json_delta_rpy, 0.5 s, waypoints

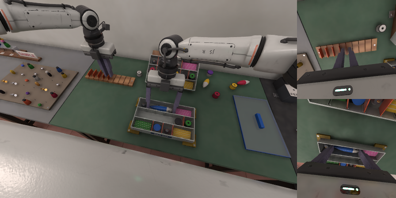R 400 17 23, -29 -1 -96, 2 -100 0, 104. L 530 316 41, 0 -1 -100, 0 -100 1, 17. Base. Camera 139 16 485, 54 12 -84, 22 -98 0

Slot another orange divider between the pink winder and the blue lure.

{"right": {"position": {"x": 0.0, "y": -0.2, "z": 2.8}, "rotation": {"roll": 0.2, "pitch": 0.0, "yaw": 0.0}, "grip": 0.93}, "left": {"position": {"x": 0.0, "y": 0.0, "z": 4.1}, "grip": 0.00}, "base": {"forward": -0.1, "left": 0.1, "turn_left": 0.0}}
